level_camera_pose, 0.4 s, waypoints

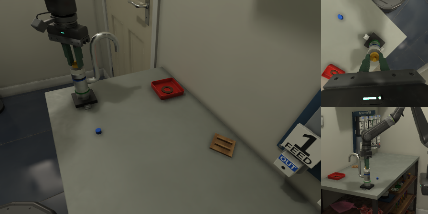R -262 321 570, 0 100 0, -96 0 28, 24. Base. Camera 481, 5 66 75, 100 -7 0
R435580392500600500404500528024 B500500500

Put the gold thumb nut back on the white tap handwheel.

R435580392500600500403500525034
